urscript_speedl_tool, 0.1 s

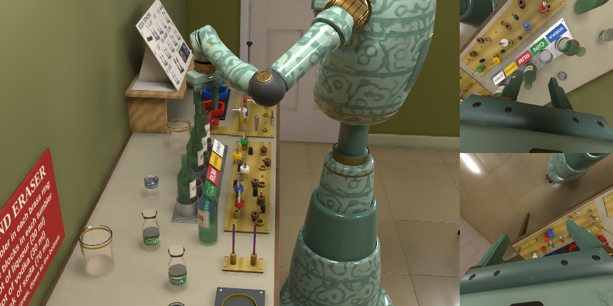R 373 658 2164, 1 100 -1, -41 -1 -91, 110. L -66 709 1517, 0 100 0, -82 0 -58, 49. Base. Camera 1011, 0 50 87, 100 -1 0

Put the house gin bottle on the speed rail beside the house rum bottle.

speedl(in_tool([0.000, 0.000, 0.000, 0.00, 0.00, 0.00]), a=5) # right
rq_move(0) # right
speedl(in_tool([0.222, 0.052, 0.034, -0.03, 0.02, 0.41]), a=5) # left
rq_move(141) # left
set_base([0.000, 0.000, 0.00])
